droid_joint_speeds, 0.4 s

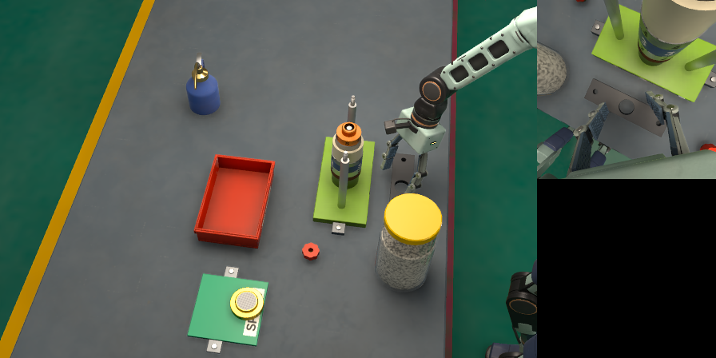R joints 31 32 17 115 9 29 -73, 498 -70 54, 16 20 -97, 75 -66 -1, 82. Torso joints 438. Camera 444 967 1416, 21 -56 -80, -95 -30 -4

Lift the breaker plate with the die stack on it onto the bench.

[0.67, 0.02, 0.60, 0.35, 0.67, -0.66, -0.17, 0.40, 0.000]
